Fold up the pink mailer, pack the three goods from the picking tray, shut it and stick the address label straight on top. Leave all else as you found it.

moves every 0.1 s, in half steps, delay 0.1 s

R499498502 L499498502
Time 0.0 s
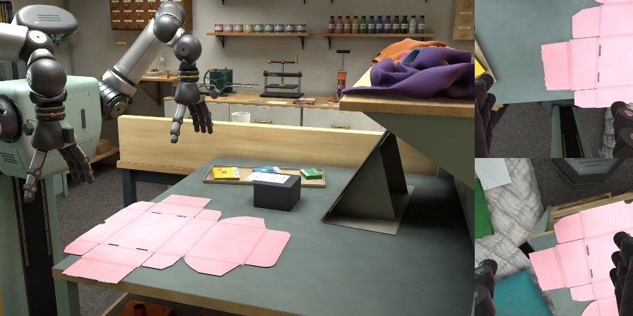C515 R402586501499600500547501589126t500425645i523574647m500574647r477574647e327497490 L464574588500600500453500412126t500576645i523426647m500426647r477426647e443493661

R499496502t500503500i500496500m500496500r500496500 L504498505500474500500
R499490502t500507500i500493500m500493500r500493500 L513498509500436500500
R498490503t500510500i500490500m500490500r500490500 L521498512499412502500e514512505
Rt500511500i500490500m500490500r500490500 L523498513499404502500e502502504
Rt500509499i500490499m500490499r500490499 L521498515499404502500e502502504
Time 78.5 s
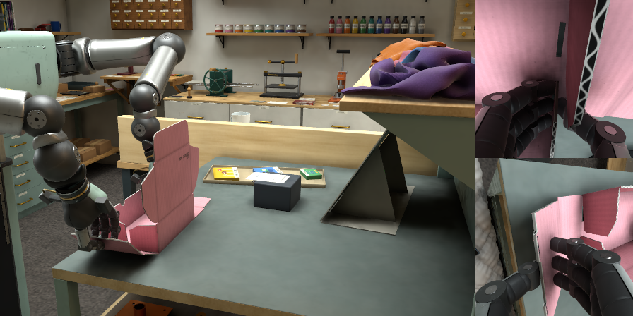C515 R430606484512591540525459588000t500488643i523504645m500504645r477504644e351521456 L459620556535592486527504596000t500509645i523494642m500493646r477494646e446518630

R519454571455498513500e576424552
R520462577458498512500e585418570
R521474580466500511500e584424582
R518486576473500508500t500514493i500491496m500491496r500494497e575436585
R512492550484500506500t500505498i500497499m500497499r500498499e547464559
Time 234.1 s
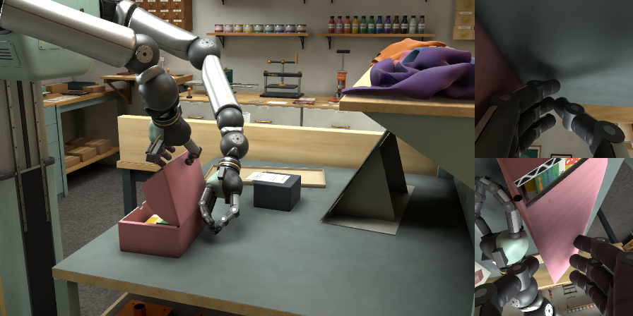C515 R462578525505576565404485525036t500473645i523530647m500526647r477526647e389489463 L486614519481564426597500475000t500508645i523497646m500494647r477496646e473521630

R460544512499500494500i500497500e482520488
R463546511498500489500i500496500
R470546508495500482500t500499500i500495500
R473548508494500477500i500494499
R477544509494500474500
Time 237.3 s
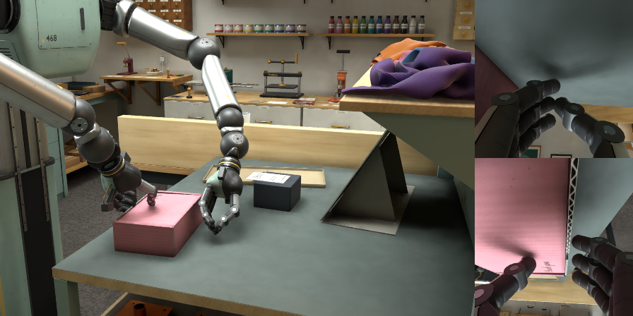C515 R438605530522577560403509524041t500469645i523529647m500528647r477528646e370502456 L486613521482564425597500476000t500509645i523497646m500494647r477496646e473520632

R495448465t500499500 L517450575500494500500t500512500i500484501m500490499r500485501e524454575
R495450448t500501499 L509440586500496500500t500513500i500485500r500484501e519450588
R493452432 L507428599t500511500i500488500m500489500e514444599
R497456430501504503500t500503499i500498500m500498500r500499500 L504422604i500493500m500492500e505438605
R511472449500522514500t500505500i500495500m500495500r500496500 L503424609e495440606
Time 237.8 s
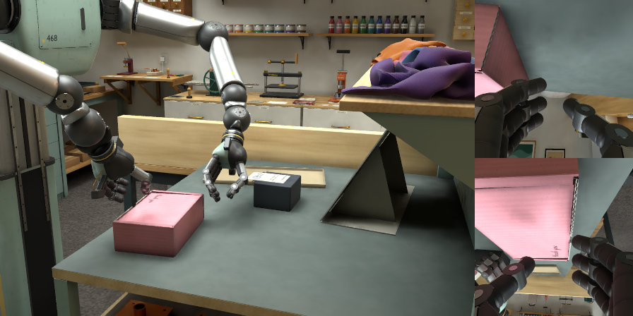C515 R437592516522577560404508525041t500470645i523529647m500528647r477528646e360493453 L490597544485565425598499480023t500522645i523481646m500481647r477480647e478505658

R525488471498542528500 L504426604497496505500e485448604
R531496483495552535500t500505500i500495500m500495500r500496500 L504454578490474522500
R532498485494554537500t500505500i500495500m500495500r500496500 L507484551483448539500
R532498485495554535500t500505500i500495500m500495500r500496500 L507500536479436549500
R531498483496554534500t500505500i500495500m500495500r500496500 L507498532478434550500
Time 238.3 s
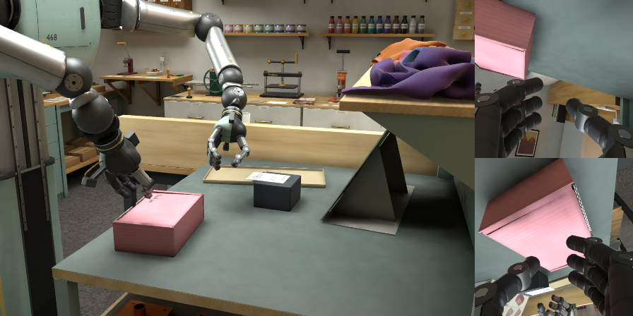C515 R445591509522585547426483565027t500476645i523521647m500521647r477522646e366492454 L492586562497554416597523511027t500523645i523479647m500479647r477479647e470504683

R529498483496552534500t500505500i500495500m500495500r500496500 L506496531479434549500
R530496482495554535500t500505500i500495500m500495500r500496500 L506496531479434549500e468528543
R530496482495554535500t500505500i500495500m500495500r500496500 L506496531480432547500e472524534
R531498483497554537500t500505500i500495500m500495500r500496500 L506496531480432547500e474524528
R530498482497554537500t500505500i500495500m500495500r500496500 L504494529477432547500e478520521
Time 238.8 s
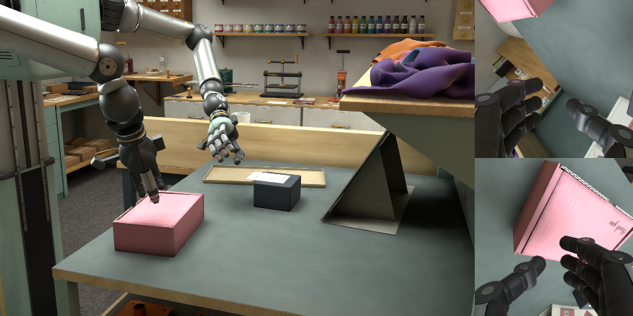C515 R454591503513593535474469592013t500483645i523514647m500514647r477516646e379491458 L495585571529543415554566552027t500523645i523479647m500479647r477479647e461512695

R529498483496550534500t500505500i500495500m500495500r500496500 L505494528477432547500
R517498490496532519500t500505500i500495500m500495500r500496500 L506492526480434547500
Rt500505500i500495500m500495500r500496500 L504494529480434547500
Rt500505500i500495500m500495500r500496500 L503498541480432547500
Rt500505500i500495500m500496500r500496500 L500506556479432549500
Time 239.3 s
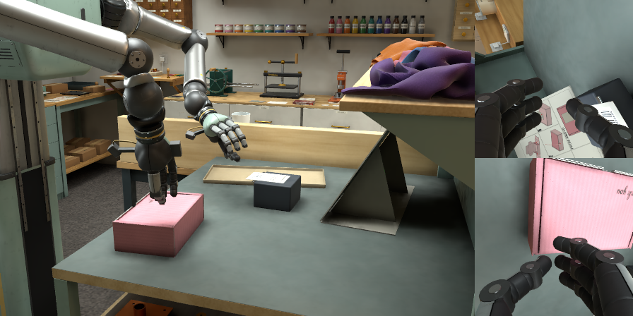C515 R458591501506595530503469595000t500490645i523507647m500507647r477511646e387491462 L498584580557549434483586549027t500523645i523479647m500479647r477479647e457516699

Rt500505500r500496500 L500512570480434547500
Rr500495500 L502514574481438542500e489484519
Rr500495500 L500508549488460528500
Rt500504498i500498499m500496498r500499499
Rt500504498 L497500501
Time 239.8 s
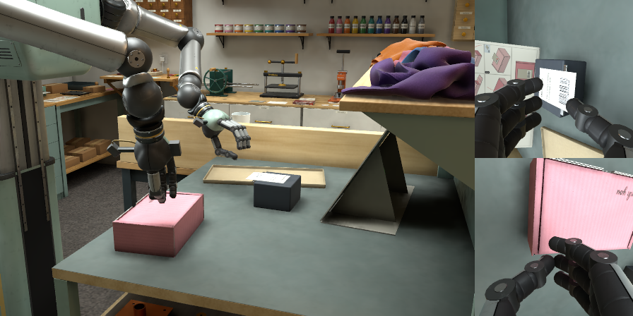C515 R458591501506595530502470595000t500492645i523504647m500507648r477505646e387491462 L499587594564560452442578521027t500523645i523479647m500479647r477479647e454513703

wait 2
Rr500500501
hold
R497498498
Rr500499500
hold
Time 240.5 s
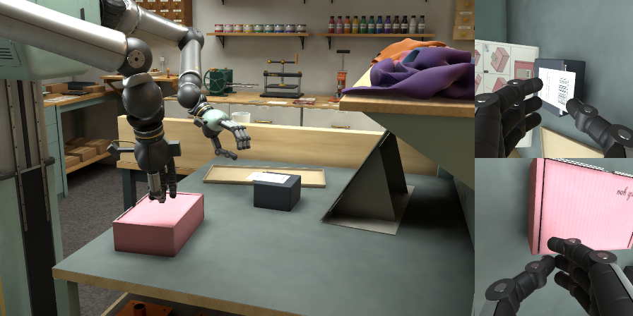C515 R458591500506595530502470595000t500493645i523503646m500507647r477506646e387491461 L499587594564561452442578522027t500523645i523479647m500479647r477479647e454513703

hold
L498522499494500488500
L500544500490500476500e484570481
L499554504490500469500e475588476
L504558505488500465500e471596465
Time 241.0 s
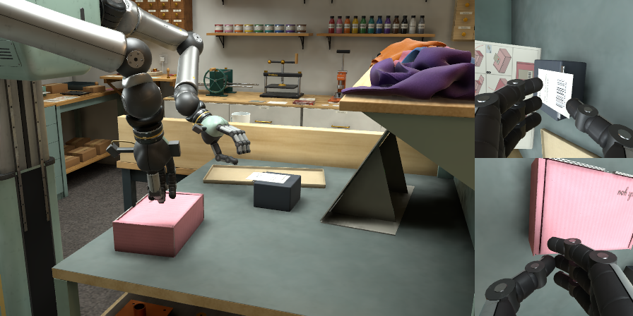C515 R458591500506595530502469595000t500493645i523503646m500507647r477506646e387491461 L500593594570551450450585518027t500523645i523479647m500479647r477479647e451524700

L508564503487500459500
L516550499489498466500
Rm500496499 L526528491491498477500
L532514488495500489500
Rt500502499 L530508489t500499500i500501500m500501500r500502500
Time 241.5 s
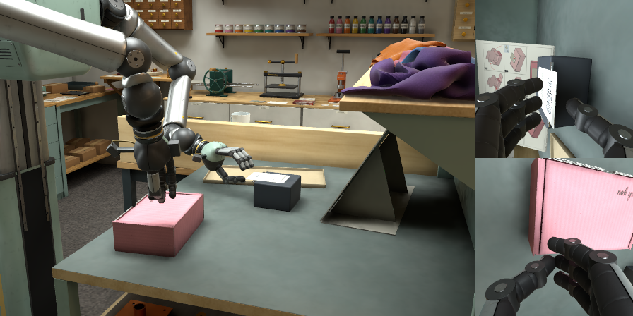C515 R458591500506595530502470595000t500493645i523503646m500507648r477506646e387491461 L505605593581526447474596509027t500523645i523479647m500479647r477479647e447541690

Rt500502498m500496498 L518500495t500496500i500505500m500505500r500506500
L504500498t500495500
Li500505500m500505500r500506500
Rm500497499 L497498501t500495500i500505500m500505500r500506500
Rt500503499 Lt500495500i500505500m500505500r500506500
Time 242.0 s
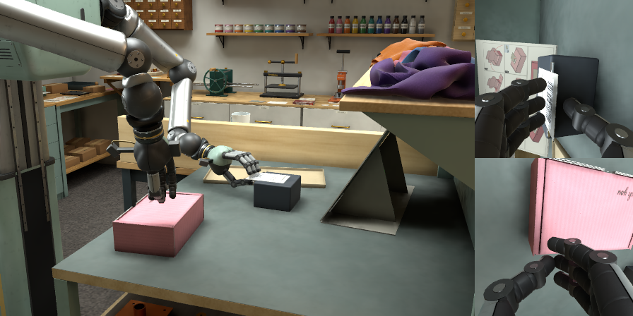C515 R457591500506595530502469595000t500492644i523503646m500507647r477506646e387491461 L508606592581526447475596509018t500519645i523484647m500484647r477485647e448541689

Li500505500m500505500r500506500
Lt500495500i500505500m500505500r500506500
Lt500495500i500505500m500505500r500506499
Li500505500m500505500r500501499
Lt500495500i500505500m500505500
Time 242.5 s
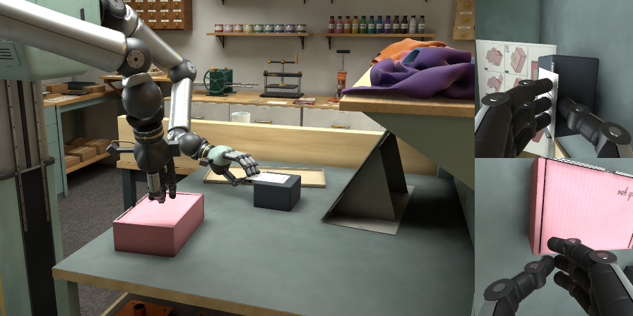C515 R458591500506595530502469595000t500493644i523503646m500507647r477506646e387491461 L508606592581526447475596509004t500512645i523491647m500491647r477492647e448541689

Lt500495500i500505500m500504500
Li500503500m500501500
Lt500497499i500502499m500503499r500502500
Lt500490495i500507497m500507497r500506498
L492494502t500483491i500511495m500511495r500510496
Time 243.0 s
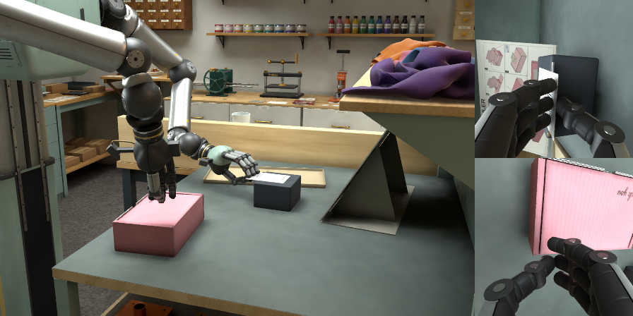C515 R458591500506595530502469595000t500493644i523503646m500507647r477506646e387491461 L508606592581526447475596509000t500509645i523494647m500493647r477491647e448541689

L485488504t500480489i500512494m500513494r500511495
L474486509t500480489i500513494m500513494r500511496
L462480513i500511495m500514494
L465468512i500508497m500516493r500508497
R499498502 L472458510t500485492i500505498e502480518
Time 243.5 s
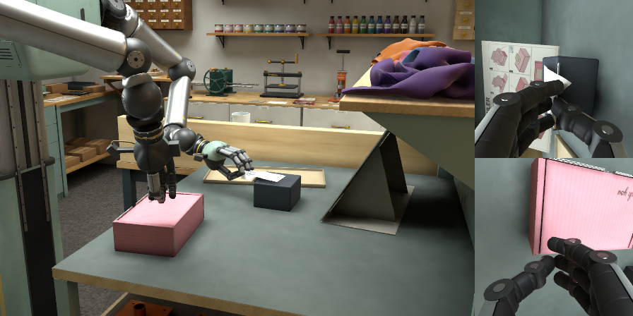C515 R457591500507595530502469595000t500493644i523503646m500507647r477506646e387491461 L502601594581526447475596509000t500503642i523505643m500492648r477499644e447539693

L477442509t500487493m500519491r500502499e505472521
L478428507t500489494r500502499
L478416507
L478414507i500501500m500522490r500503499
L485442504
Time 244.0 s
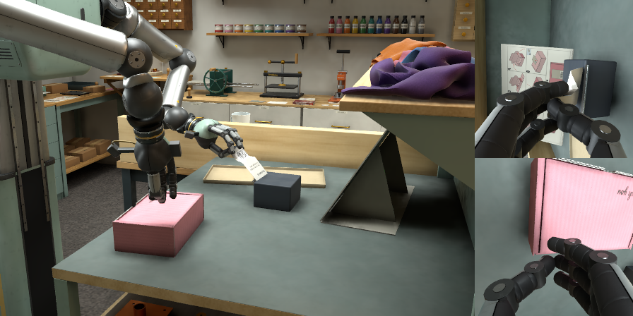C515 R458591500506595530502469595000t500493644i523503646m500507647r477506646e387491462 L497582596580526447474596509000t500501642i523506642m500491648r477503642e447530701

L494476501
hold
Li500501500m500523489
hold
hold
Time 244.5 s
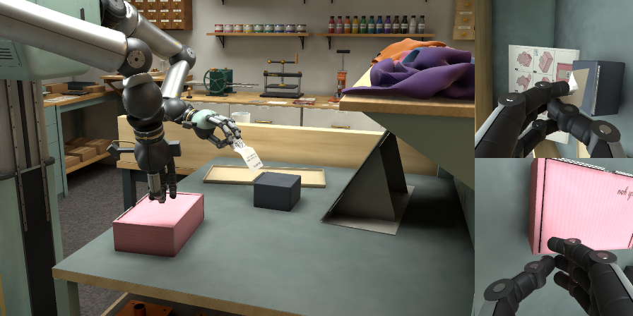C515 R458591500506595530502469595000t500493644i523503646m500507647r477506646e387491462 L497579596581526447475596509000t500501642i523507642m500491649r477505642e446529702

Lt500490496i500501499m500523488
L496498499
hold
Lm500524487r500501500
hold
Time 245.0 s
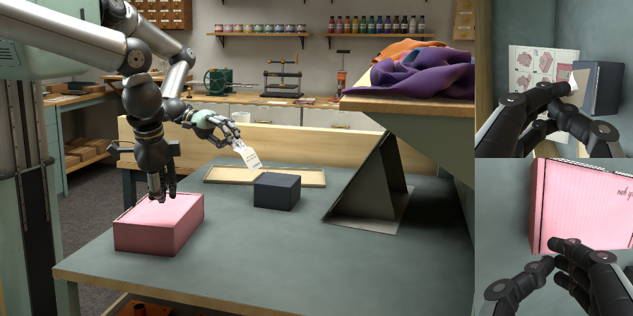C515 R458591500506595530502469595000t500493644i523503646m500507647r477506646e387491462 L496579596581526447475596509000t500501643i523508641m500491649r477505642e446529702

hold
L482498456501496498500
L466498409501492498500e515586408
L458498388500490500500m500525487e499606385
L457496386500490500500e463614385
L456496387500490500500e431618382
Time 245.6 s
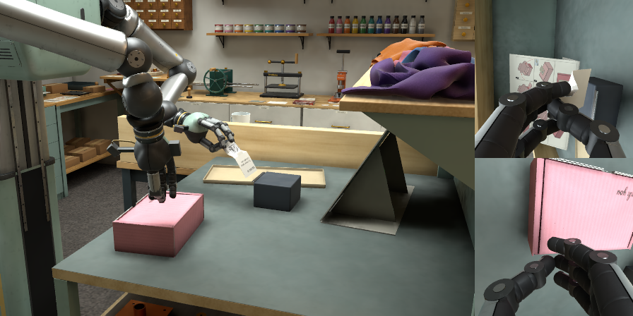C515 R458591500506595530502470595000t500493644i523503646m500507647r477506646e387491462 L490579578583526451475596508000t500501643i523508641m500491649r477506642e444550681

L454496393498490499500t500491496m500526486e411610378
L450498400499492497500e401590383
L444502401e391570386
L439504405500498500500e388550399
L435506407e383536402
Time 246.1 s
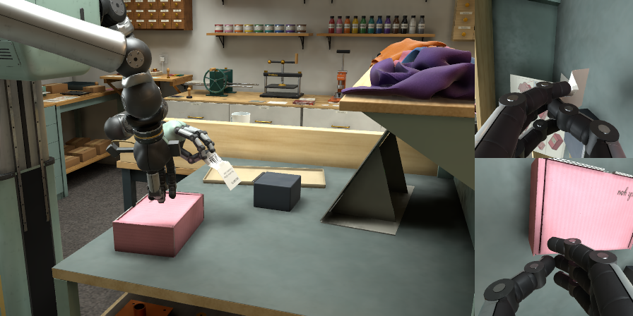C515 R458591500507595530502469595000t500493644i523503646m500507647r477506646e387491462 L477579550587526457475597506000t500502643i523508641m500491649r477506642e417572650

L431506416e395520413
L429508427e403508426
L425510444e420500443
L426516463t500492496m500527485e427496465
L435528485498502499500e433496488
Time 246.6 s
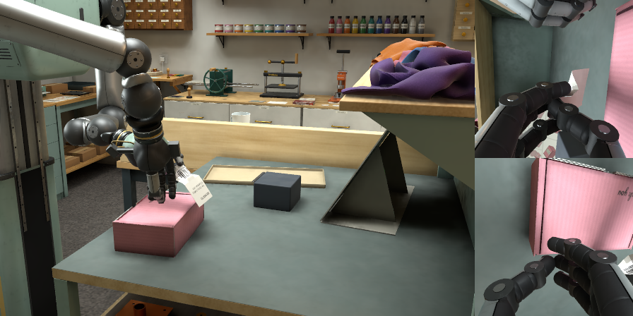C515 R457591500507595530502469595000t500493644i523503646m500507647r477506646e387491462 L459582530587526458474596506000t500502643i523508641m500491649r477506642e391575632

L448540501
L457544509499502502500
L464540510501500506500
L470536508502500511500
L473534508504500519500
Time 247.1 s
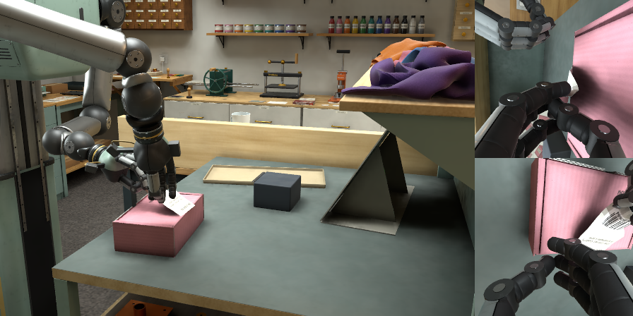C515 R458591500506595530502469595000t500493644i523503646m500507647r477506646e387491462 L446593530586528458472596507000t500502643i523508641m500491649r477506642e382574634

L480528508507500529500t500493497m500528484e492500494
L484522506510500536500e511500488
L489516505506500526500e515500489
hold
Lt500495498m500528485r500501499
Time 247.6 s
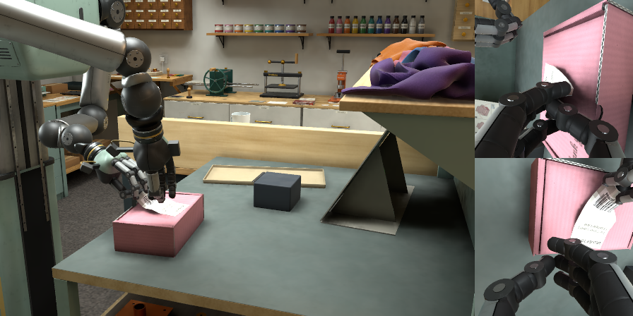C515 R457591500507595530502469595000t500493644i523503646m500507647r477506646e387491462 L442598531578548459452587510000t500500642i523508641m500489649r477506642e382574633

hold
L502512504
R503498502 L505512506m500530484 B499499500
R507498507 L509512508t500496498r500499500 B498498499
R510498510 L513512509i500501500r500499501 B497496499
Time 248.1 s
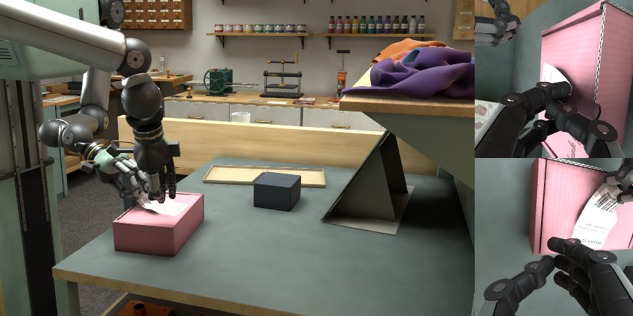C515 R458591500506595530502469595000t500493644i523503646m500507647r477506646e387491462 L442598531578548459452587510000t500500642i523508641m500488649r477506641e382574633

R515498510 L516512511m500529485 B495494499
R521498512500498500500 L520512514503498502500 B493492498
R523498513e528494516 L523512516 B492491498
R526498515 L528512516 B492490498
R529498518 L531512519 B491490497
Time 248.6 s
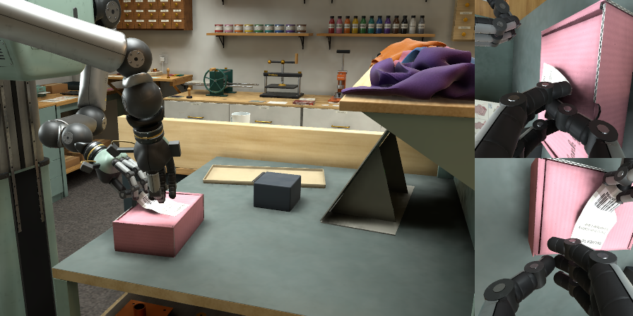C515 R458591500506595530502469595000t500493644i523503646m500507647r477506646e387491463 L442598531578548459452587510000t500500642i523509642m500488649r477505642e380575633

R531498519 L532512520m500530484 B490489497
R530498520500498500500 L532512520502498501500m500529485 B490488497
R530498520 L534512521i500501499 B490488497
R529500518 L532512520 B490489497
R531500519 L532512520m500530484 B490489497
